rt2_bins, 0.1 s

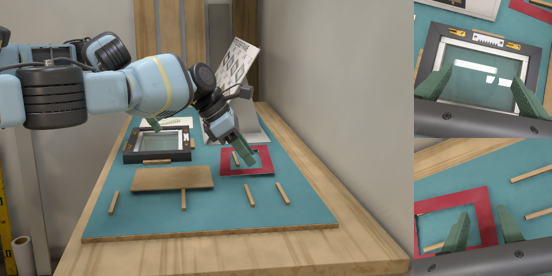R 728 38 59, 57 -7 -82, -12 -99 0, 42. L 511 240 88, 49 2 -87, 1 -100 -2, 90. Base. Camera 581 -718 384, 6 94 -34, 100 -7 -2

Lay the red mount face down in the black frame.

0 130 128 122 128 128 128 159 128 128 128 128 128 128 47 128 128 128
